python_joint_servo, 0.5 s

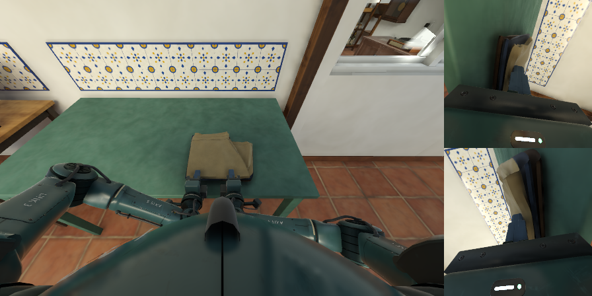R joints 26 22 -84 100 -47 -77 6, 446 -37 854, 96 1 -26, -26 1 -96, 0. L joints 56 27 -120 107 -29 -93 29, 443 100 855, 96 1 -27, 27 -1 96, 0. Torso joints 456. Base. Head 0 48. Camera 108 0 1382, 67 0 -74, 0 -100 0
right.servo_j([0.459, 0.384, -1.468, 1.747, -0.827, -1.352, 0.103])
right.gripper.move(0.000)
left.servo_j([0.977, 0.472, -2.100, 1.864, -0.507, -1.617, 0.510])
left.gripper.move(0.000)
torso.move(0.456)
base.move(0.000, 0.000, 0.000)
head.move(0.002, 0.838)

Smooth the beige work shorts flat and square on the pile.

right.servo_j([0.457, 0.381, -1.469, 1.734, -0.826, -1.345, 0.108])
left.servo_j([0.971, 0.470, -2.101, 1.850, -0.508, -1.608, 0.516])
